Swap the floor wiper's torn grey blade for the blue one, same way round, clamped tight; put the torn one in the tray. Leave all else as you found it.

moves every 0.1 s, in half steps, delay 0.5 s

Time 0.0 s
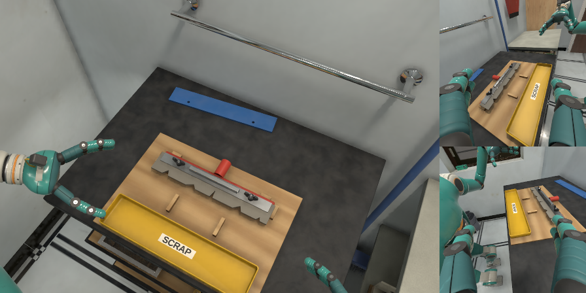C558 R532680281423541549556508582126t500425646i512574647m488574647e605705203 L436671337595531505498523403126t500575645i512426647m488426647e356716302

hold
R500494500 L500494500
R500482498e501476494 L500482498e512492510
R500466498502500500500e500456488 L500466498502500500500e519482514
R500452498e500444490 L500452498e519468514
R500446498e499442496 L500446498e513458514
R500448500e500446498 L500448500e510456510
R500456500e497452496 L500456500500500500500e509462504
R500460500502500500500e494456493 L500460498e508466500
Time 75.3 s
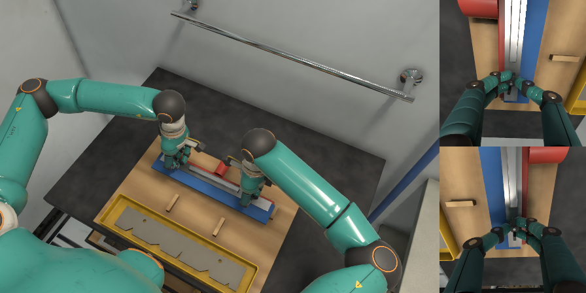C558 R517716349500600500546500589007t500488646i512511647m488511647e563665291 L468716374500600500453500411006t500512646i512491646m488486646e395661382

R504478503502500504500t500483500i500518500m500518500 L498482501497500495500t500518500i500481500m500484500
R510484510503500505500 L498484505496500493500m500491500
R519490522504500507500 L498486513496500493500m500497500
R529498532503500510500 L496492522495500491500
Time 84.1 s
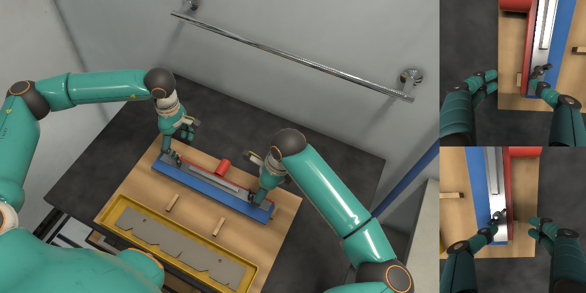C558 R524715353488599506546500589049t500467646i512533647m488533647e568667284 L469715387512599494453500412053t500538645i512467647m488467647e388662382

R490496494504412495500t500501500i500499500m500498500 L500498484497412506500t500493500i500502500m500502500
R487496493504412495500 L500496484497412506500i500501500m500501500
R489498492503412494500t500497501 L501498486496410505500t500496499i500505499m500505499
R487498493503410494500 L501498486496410505500t500498500i500501500m500501500
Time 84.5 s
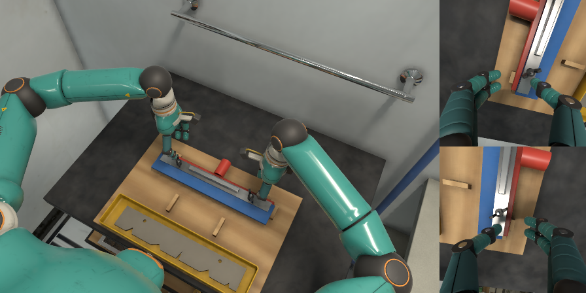C558 R524710354488599504519498598036t500474646i512526647m488526647e566664287 L468710384512599496481498402048t500539645i512473647m488473647e387660382

R487498493504410495500 L501498486497412506500t500496500
R489498492504412495500e495490507 L501498486497412506500m500498501
R490498494504412495500e495488507 L501496486497412506500t500496500
R488496495504412495500 L500496487496412505500t500497499i500503499m500503499
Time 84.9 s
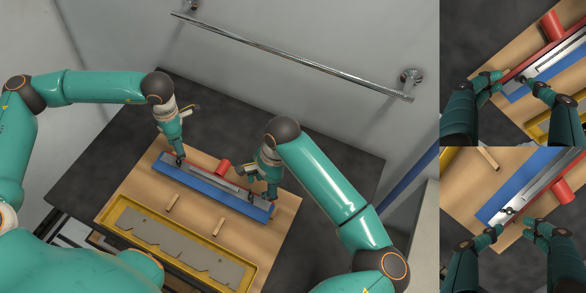C558 R522710353490600500456496590032t500476645i512525647m488524647e565663289 L468709381509600500544496410039t500531645i512475646m488475647e388658382

R488498495504412495500 L500500487496410505500t500498500i500499500m500499500
R490498494504418495500 L501498488496416505500m500499500
R494500494503448496500 L501498493497448504500t500500501
R498500496 L502498495501480502500
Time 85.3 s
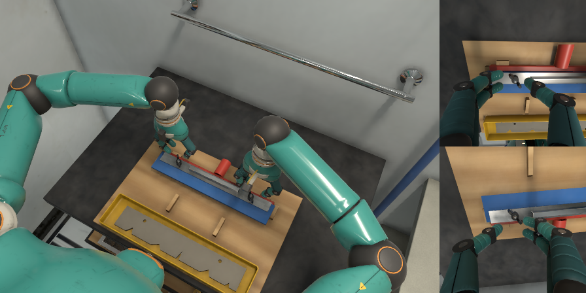C558 R519709351495600499410497543033t500474645i512525647m488524647e564662291 L468709378505600502590497457034t500528645i512476646m488476647e391658382

L501500497
R498498501500500500500
hold
R500500500
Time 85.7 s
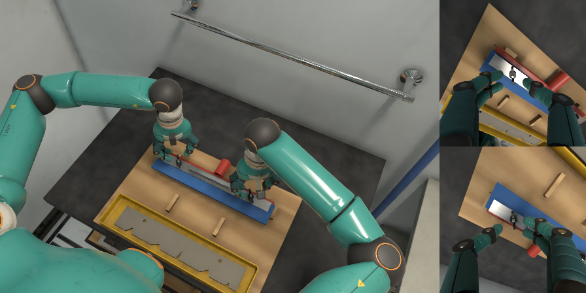C558 R517709350499600500401500484033t500474645i512525647m488524647e563661292 L468708375500600500599500516032t500525645i512476646m488476647e394658382

hold
hold
R497510499500502500500t500504500i500495500m500495500 L500510500t500496500i500503500m500504500
R497520499500504500500t500505500 L500520500500498500500t500495500i500504500m500505500
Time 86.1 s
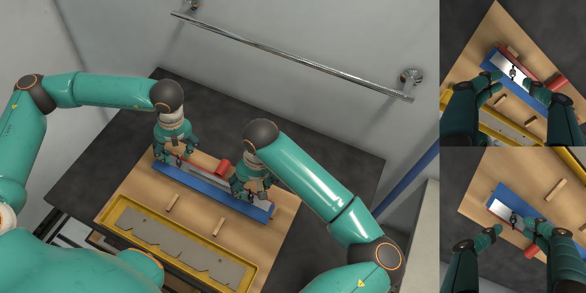C558 R517708350500600500402500480033t500474645i512525647m488524647e563660292 L468708375500600500598500520033t500526645i512476646m488475647e394657382

R498524501t500505500i500494500m500495500 L500524500t500495500i500504500m500505500
R500522500t500505500i500494500m500495500 L500522500t500495500i500504500m500505500
R500520500t500505500i500494500m500495500 L500520500t500495500i500504500m500505500
R500516500t500505500i500494500m500495500 L500518500t500495500i500504500m500505500
R500512500t500505500i500494500m500495500 L500514500t500495500i500504500m500505500
R500512500t500505500i500494500m500495500 L500510500t500495500i500504500m500505500
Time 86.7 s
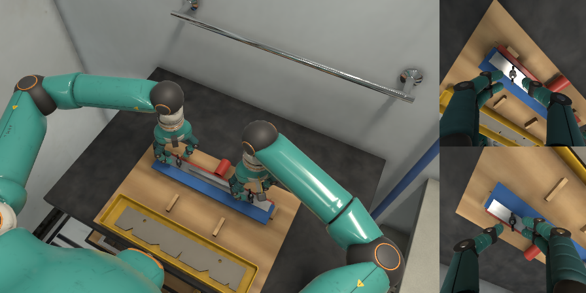C558 R517711350500600500402500482027t500477645i512522647m488521647e563662292 L468710375500600500598500520028t500523645i512477646m488478647e394658382

R500508500t500502500i500494500m500495500 L500508500t500495500i500504500m500505500
R500506500t500499500i500494500m500494500 L498506501t500501500i500504500m500505500
Ri500499500m500494500 Li500504500m500505500
Rt500501499i500498499m500499499 Li500504501m500500499
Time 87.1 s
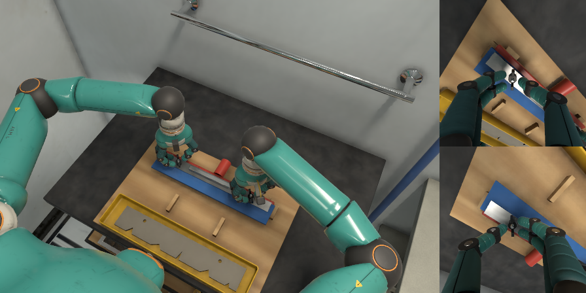C558 R517715350500600500402500482016t500483645i512515647m488516647e563664292 L468715375500600500598500521017t500517645i512482646m488483647e394661382

Rt500510497i500494497m500496498 Li500504500
Rt500517493i500489495m500491495 Li500505500m500498500
Rt500521490i500485493m500486493 Li500506500
Lt500496499i500502499m500502500
